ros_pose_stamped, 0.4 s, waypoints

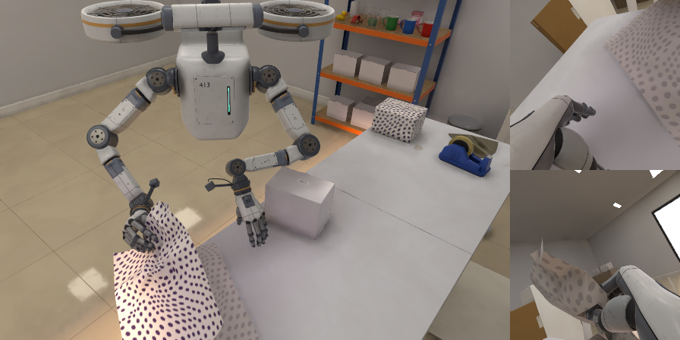R 528 -187 919, 76 63 -16, 60 -60 52, 0, tips 14 42 125, 26 48 125, 4 50 126, -12 47 122, -28 49 109. L 394 90 800, 0 2 -100, -92 -40 -1, 96, tips 15 12 123, 21 -101 126, 4 -106 126, -13 -107 122, -27 -101 104. Camera 1320 13 1694, -82 9 -57, 9 100 2
right_pose: {position: {x: 0.5284, y: -0.1869, z: 0.9186}, orientation: {x: -0.618, y: -0.445, z: -0.646, w: 0.042}}
right_gripper: {position: 0.0000}
right_thumb: {thumb_x: 0.0144, thumb_y: 0.0423, thumb_z: 0.1246}
right_index: {index_x: 0.0265, index_y: 0.0479, index_z: 0.1250}
right_middle: {middle_x: 0.0043, middle_y: 0.0504, middle_z: 0.1260}
right_ring: {ring_x: -0.0123, ring_y: 0.0471, ring_z: 0.1220}
right_little: {little_x: -0.0280, little_y: 0.0487, little_z: 0.1091}
left_pose: {position: {x: 0.3938, y: 0.0900, z: 0.7999}, orientation: {x: -0.835, y: 0.550, z: 0.004, w: 0.008}}
left_gripper: {position: 0.0960}
left_thumb: {thumb_x: 0.0152, thumb_y: 0.0123, thumb_z: 0.1230}
left_index: {index_x: 0.0211, index_y: -0.1014, index_z: 0.1256}
left_middle: {middle_x: 0.0035, middle_y: -0.1062, middle_z: 0.1256}
left_ring: {ring_x: -0.0127, ring_y: -0.1071, ring_z: 0.1219}
left_little: {little_x: -0.0273, little_y: -0.1010, little_z: 0.1040}

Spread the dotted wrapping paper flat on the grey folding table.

right_pose: {position: {x: 0.5283, y: -0.1860, z: 0.9186}, orientation: {x: -0.618, y: -0.445, z: -0.647, w: 0.042}}
right_thumb: {thumb_x: 0.0175, thumb_y: 0.0658, thumb_z: 0.1142}
right_index: {index_x: 0.0196, index_y: 0.0367, index_z: 0.1199}
right_middle: {middle_x: 0.0046, middle_y: 0.0424, middle_z: 0.1220}
right_ring: {ring_x: -0.0123, ring_y: 0.0476, ring_z: 0.1219}
right_little: {little_x: -0.0277, little_y: 0.0495, little_z: 0.1091}
left_pose: {position: {x: 0.3937, y: 0.0900, z: 0.7998}, orientation: {x: -0.835, y: 0.550, z: 0.004, w: 0.008}}
left_gripper: {position: 0.0957}
left_thumb: {thumb_x: 0.0153, thumb_y: 0.0118, thumb_z: 0.1230}
left_index: {index_x: 0.0213, index_y: -0.1054, index_z: 0.1240}
left_middle: {middle_x: 0.0036, middle_y: -0.1064, middle_z: 0.1256}
left_ring: {ring_x: -0.0126, ring_y: -0.1062, ring_z: 0.1220}
left_little: {little_x: -0.0281, little_y: -0.1042, little_z: 0.1019}
